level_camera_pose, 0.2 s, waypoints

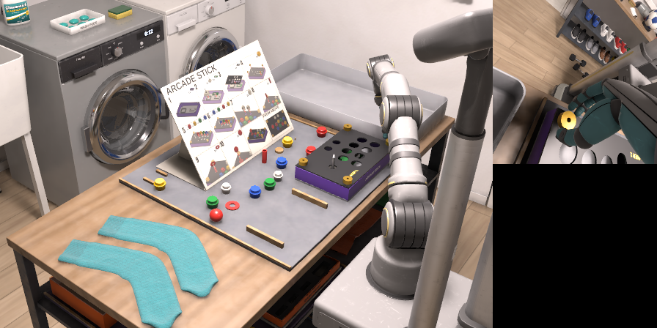R 423 944 1545, -11 98 17, 53 20 -82, 31, tips 13 18 104, 18 61 105, 3 62 105. Base. Camera 1023, 0 55 83, 100 -1 0
R606736636489598517553520418031t500500500i500500500m500500500 B500500500

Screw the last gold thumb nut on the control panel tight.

R606736637482598509589520459031t500501500
